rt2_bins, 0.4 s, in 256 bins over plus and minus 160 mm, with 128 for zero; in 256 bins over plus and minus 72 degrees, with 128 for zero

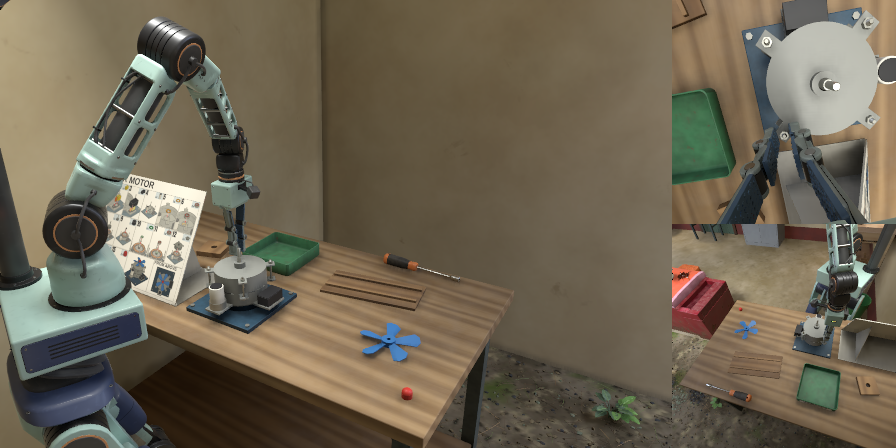R 416 169 130, 0 0 -100, -87 -49 0, 16. Base. Camera -111 -1040 742, 52 76 -39, 82 -57 0

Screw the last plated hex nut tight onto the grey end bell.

0 128 128 128 128 128 128 241 128 128 128
